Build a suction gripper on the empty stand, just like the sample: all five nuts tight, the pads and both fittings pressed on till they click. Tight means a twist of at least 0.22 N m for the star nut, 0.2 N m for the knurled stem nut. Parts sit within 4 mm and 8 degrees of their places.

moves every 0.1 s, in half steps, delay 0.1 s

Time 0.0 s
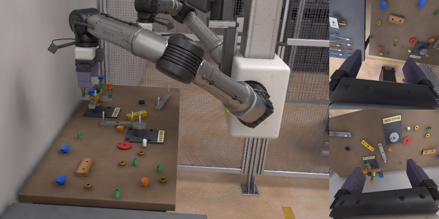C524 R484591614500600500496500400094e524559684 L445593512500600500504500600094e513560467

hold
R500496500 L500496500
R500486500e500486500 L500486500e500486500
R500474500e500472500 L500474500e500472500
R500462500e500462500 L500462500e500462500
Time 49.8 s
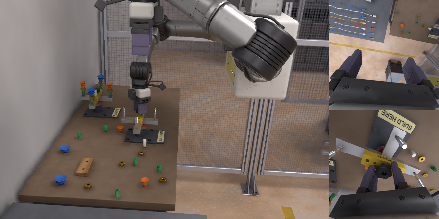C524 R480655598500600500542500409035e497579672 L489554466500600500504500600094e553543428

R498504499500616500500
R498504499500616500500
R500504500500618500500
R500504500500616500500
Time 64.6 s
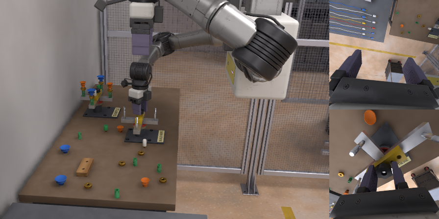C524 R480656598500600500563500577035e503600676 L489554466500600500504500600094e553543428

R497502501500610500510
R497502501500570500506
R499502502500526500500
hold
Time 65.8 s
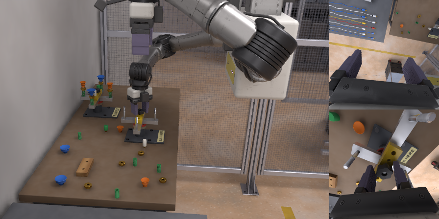C524 R480657598500600500576500564041e504602676 L489554466500600500504500600094e553543428

R500498500498382499500
R500500500498380499500
R500500500499380502500e492472499
R500500500499382502500
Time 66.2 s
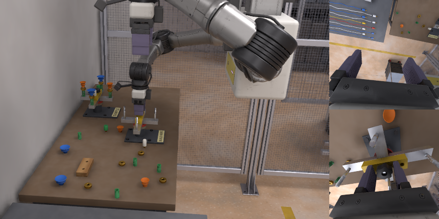C524 R480656598500600500498500600041e502596676 L489554466500600500504500600094e553543428

R500498500500382500500
R500500500500382500500
R500500500500380500500
R500500500500380500500e493478495
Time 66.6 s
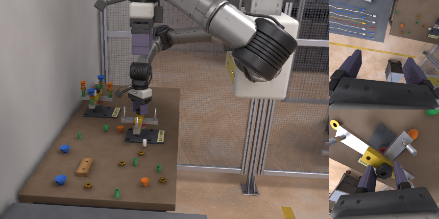C524 R480656598500600500422500562041e500591675 L489554466500600500504500600094e553543428

R500500500500380500500
R500500500500382500500
R500500500500382500500
R500500500500380500500e493474495
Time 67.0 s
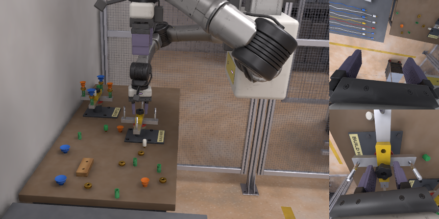C524 R480656598500600500402500479041e499587674 L489554466500600500504500600094e553543428

R500498500500380500500
R500500500500382500500
R500500500500382500500
R500500500500380500500
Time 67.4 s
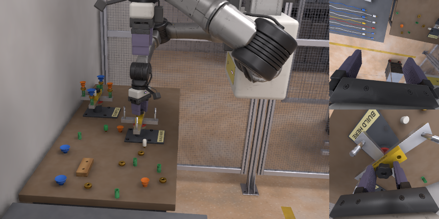C524 R480656598500600500455500411041e498583673 L489554466500600500504500600094e553543428

R500500500500380500500e494480492
R500500500500380500500
R500500500500380500500
R500500500500382500500
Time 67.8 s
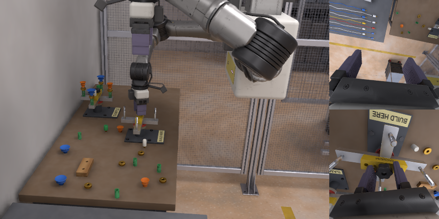C524 R480656598500600500541500409041e497579672 L489554466500600500504500600094e553542428

R500500500500390500460
R500500500500430500500
hold
R500500500500496500500
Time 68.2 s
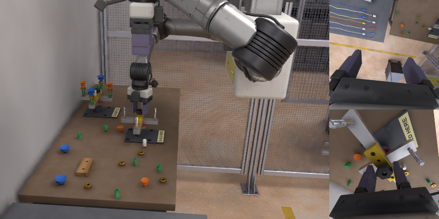C524 R480657598500600500592500460041e496577671 L489554466500600500504500600094e553543428

hold
hold
hold
hold
R500500500500550500500e500500500
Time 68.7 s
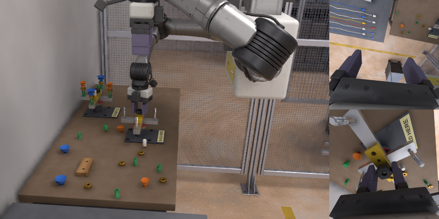C524 R480657598500600500592500462035e496577671 L489554466500600500504500600094e553543428

R500500500500600500500
R500500500500618500500
R500500500500618500500
R500500500500618500500e503514503
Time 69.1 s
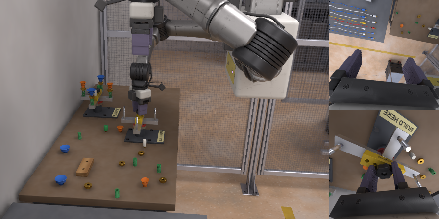C524 R480657598500600500547500412035e497579672 L489554466500600500504500600094e553542428

R500500500500620500500
R500500500500620500500
R500500500500620500500
R500500500500618500500e503514503
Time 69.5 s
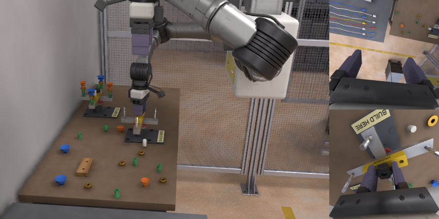C524 R480657598500600500461500408035e498582673 L489554466500600500504500600094e553542428

R500500500500620500500
R500500500500620500500
R500500500500620500500
R500500500500620500500e505516504
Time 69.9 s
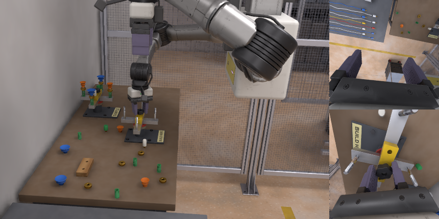C524 R480657598500600500404500472035e499586674 L489554466500600500504500600094e553543428

R500500500500618500500
R500500500498620499500
R498500499498620499500
R498500499500620500500e504516501
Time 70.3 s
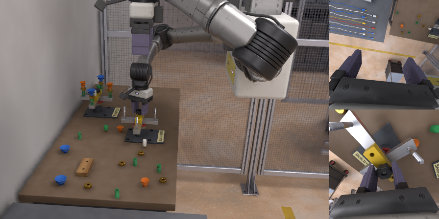C524 R480657598500600500418500557035e500591675 L489554466500600500504500600094e553543428

R498500499500620500500
R498500499498620499500
R498500499498620499500
R498500499498618499500
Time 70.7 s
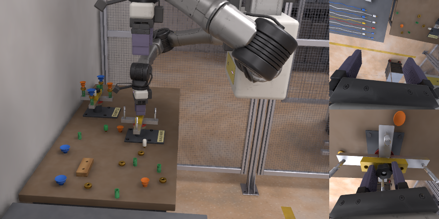C524 R480657598500600500492500600035e501595676 L489554466500600500504500600094e553543428

R498500499498620499500e508518503
R498500499498620499500
R498500499498618499500
R498500499500618500500
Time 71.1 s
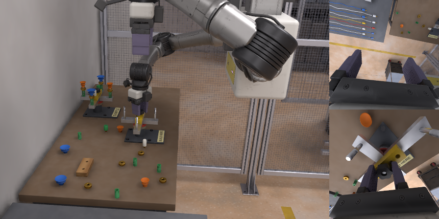C524 R480657598500600500572500569035e503600676 L489554466500600500504500600094e553543428

R498500499500612500510
R500500500500572500506
hold
hold
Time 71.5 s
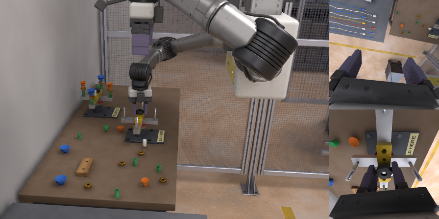C524 R480657598500600500599500512035e505605676 L489554466500600500504500600094e553543428

R500500500500500500500
R500500500
R500500500500492500500
R500500500500454500500e493482502
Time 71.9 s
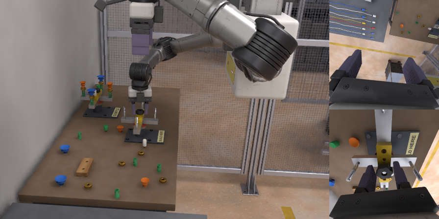C524 R480657598500600500599500512041e505605676 L489554466500600500504500600094e553543428

R500500500500414500500
R499498502500394500500
R500500500500392500500
R500500500500390500500
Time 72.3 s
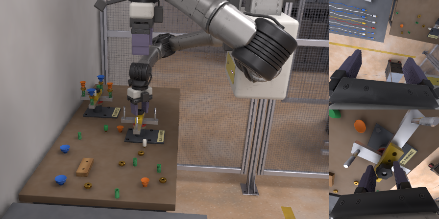C524 R480657598500600500573500568041e504601676 L489554466500600500504500600094e553543428

R500500500500390500500e492476499
R500498500500392500500
R500500500500392500500
R500500500498390499500
